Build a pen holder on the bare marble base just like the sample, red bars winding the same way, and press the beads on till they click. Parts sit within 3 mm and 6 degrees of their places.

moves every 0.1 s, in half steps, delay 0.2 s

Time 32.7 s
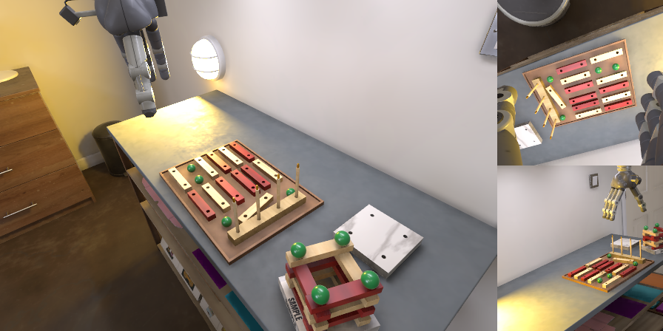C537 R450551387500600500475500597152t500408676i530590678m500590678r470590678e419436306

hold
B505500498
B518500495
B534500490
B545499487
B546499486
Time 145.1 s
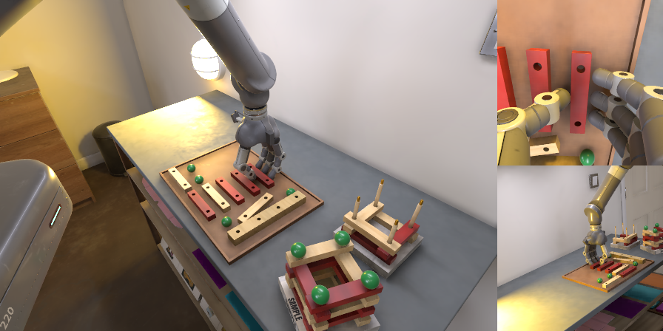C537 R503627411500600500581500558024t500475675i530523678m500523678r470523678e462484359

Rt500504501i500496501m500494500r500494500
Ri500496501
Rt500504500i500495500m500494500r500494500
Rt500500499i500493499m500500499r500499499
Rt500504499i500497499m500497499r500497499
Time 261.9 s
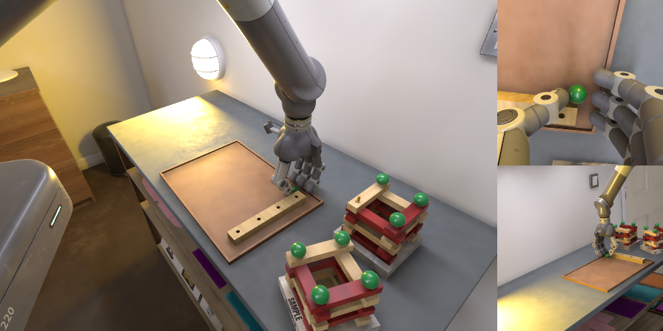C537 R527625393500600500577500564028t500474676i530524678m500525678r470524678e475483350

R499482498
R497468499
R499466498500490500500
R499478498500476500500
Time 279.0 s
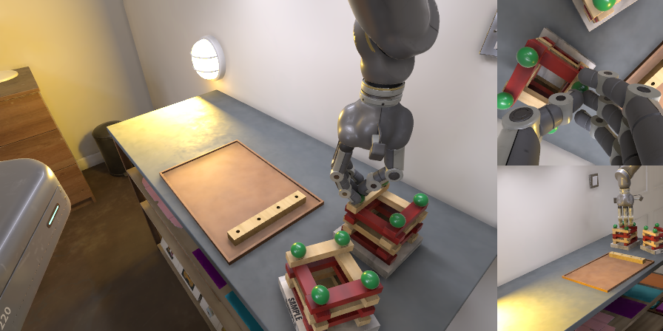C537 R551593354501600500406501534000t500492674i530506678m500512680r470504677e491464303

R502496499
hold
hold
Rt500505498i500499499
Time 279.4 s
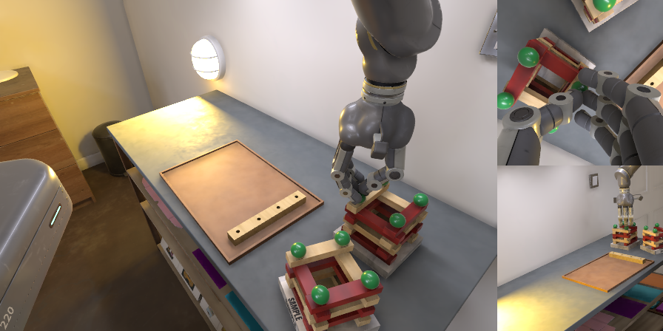C537 R551593353500600500406500534000t500492675i530506678m500511679r470504677e491464303

R501496502i500500499
R503484501t500495500i500508501m500502499r500509502
R508468499t500479501i500525502m500515499r500519502
R524450496t500465501i500530501m500524500r500534501
R540438492t500469500i500522500m500528499
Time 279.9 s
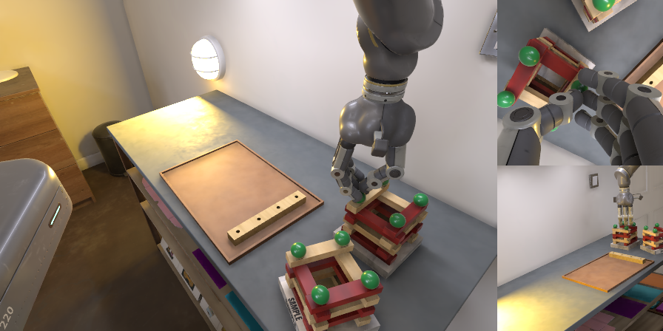C537 R552591354500600500406500534000t500490675i530510678m500512679r470508678e490463302

R554436490i500517499r500520499
R558442490t500491500
R540454494t500496500i500506500m500504500
R522466496r500502500
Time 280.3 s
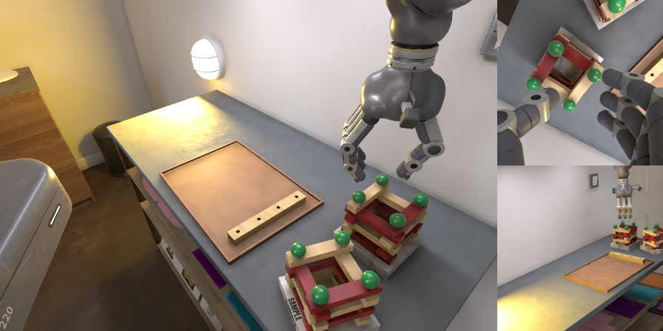C537 R562577352500600500406500534059t500458676i530539678m500540678r470539678e491463301

R508482497
R502494499
hold
hold
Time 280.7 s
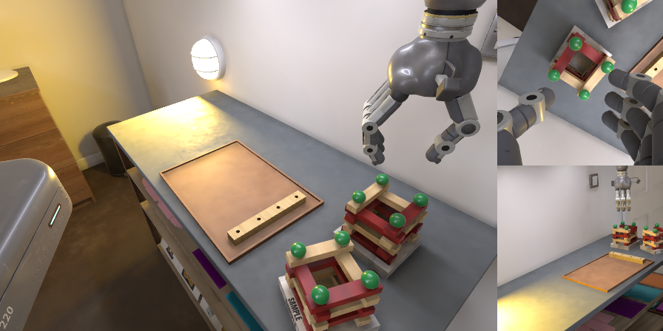C537 R566571351500600500406500534063t500456676i530543678m500542678r470542678e491463300

hold
hold
hold
hold
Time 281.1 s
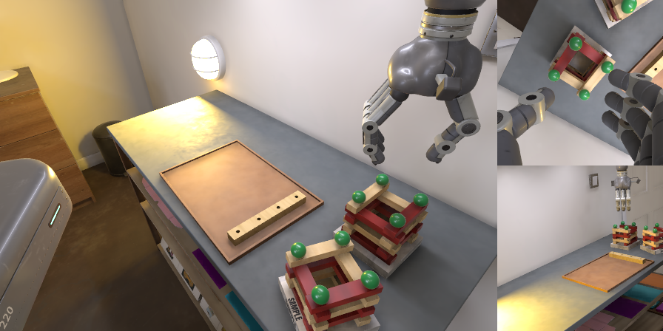C537 R566571351500600500406500534064t500456676i530543678m500542678r470542678e491463300

hold
hold
hold
hold
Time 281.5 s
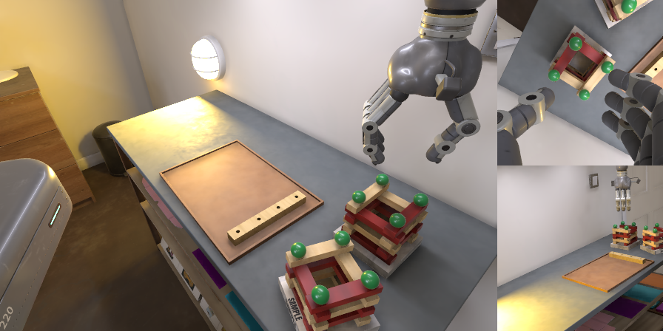C537 R566571351500600500406500534064t500456676i530543678m500542678r470542678e491463300

done
